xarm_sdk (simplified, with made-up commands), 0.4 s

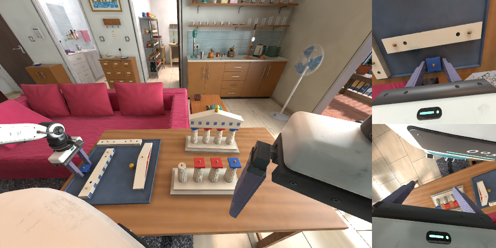R 248 -61 374, 0 0 -100, 1 100 0, 128. L 214 668 28, 0 0 -100, -86 -50 0, 56. Base. Camera 146 41 593, 69 38 -61, 48 -88 0
right.set_servo_cartesian([247.9, -60.6, 373.6, -179.9, -0.1, 179.5])
right.set_gripper_position(850)
left.set_servo_cartesian([213.9, 668.3, 27.7, -179.9, 0.3, -59.7])
left.set_gripper_position(371)
base.move(0.0, 0.0, 0.0)

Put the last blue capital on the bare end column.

right.set_servo_cartesian([247.8, -60.3, 373.5, -179.9, -0.1, 179.5])
left.set_servo_cartesian([214.2, 668.3, 28.1, -179.9, 0.3, -59.8])
left.set_gripper_position(185)
